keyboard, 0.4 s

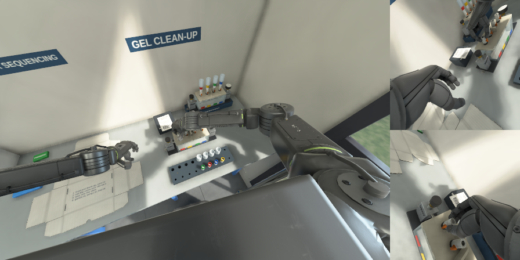R -89 602 380, 0 100 0, -77 0 64, 9, tips 12 26 105, 20 49 106, 6 48 105, -8 34 52, -18 33 47. L -276 549 234, 0 100 0, -6 0 -100, 28, tips 13 -19 105, 20 -60 106, 5 -60 105, -8 -34 55, -18 -33 50. Base. Head -14 56. Camera 1532, 0 83 56, 100 0 0

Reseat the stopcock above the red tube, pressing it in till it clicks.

R> z4 thumb -1 -8 1 index 1 5 1 middle 0 4 1
